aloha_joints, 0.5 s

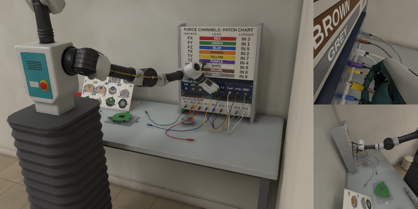R joints 58 23 27 -20 -63 97, 624 -582 152, 41 1 -91, -17 -98 -8, 0, tips 17 35 106, 20 50 107, 6 45 63, -10 43 56, -22 42 51. Torso joints 439. Base. Camera -928 -957 736, 84 40 -36, 42 -91 -5
[1.021, 0.406, 0.463, -0.350, -1.097, 1.684, 0.00, 0.017, 0.035, 0.106, 0.020, 0.050, 0.107, 0.006, 0.045, 0.063, -0.010, 0.043, 0.056, -0.022, 0.042, 0.051, 0.439, 0.000, 0.000, 0.000]

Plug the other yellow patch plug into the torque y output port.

[0.872, 0.454, 0.755, -0.186, -1.115, 1.552, 0.01, 0.018, 0.042, 0.102, 0.021, 0.043, 0.103, 0.006, 0.044, 0.063, -0.011, 0.043, 0.055, -0.021, 0.041, 0.051, 0.439, 0.000, 0.000, 0.000]
